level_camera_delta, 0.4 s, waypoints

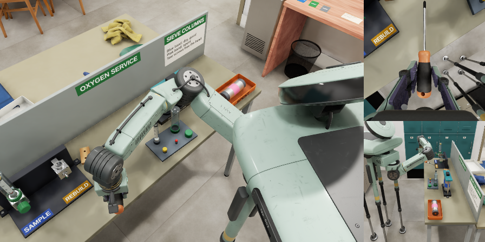R -179 835 377, -4 99 14, 98 2 20, 32. Base. Camera 961, 2 78 63, 100 -3 0

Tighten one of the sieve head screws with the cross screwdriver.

R592474571495427495468 B500500500
